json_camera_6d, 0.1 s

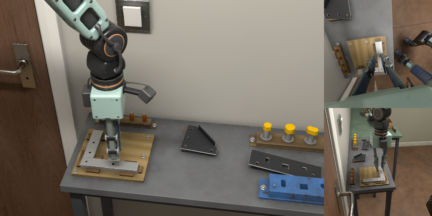R -103 87 1097, 1 77 64, -2 64 -77, 21. Camera 829, -2 -77 -64
{"arm": {"position": [-0.103, 0.087, 1.097], "rotation": [1.000, 0.002, -0.021, -0.017, 0.641, -0.767], "gripper": 0.021}}

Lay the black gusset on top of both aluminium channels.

{"arm": {"position": [-0.075, 0.073, 1.100], "rotation": [0.966, -0.173, 0.192, 0.259, 0.616, -0.744], "gripper": 0.021}}
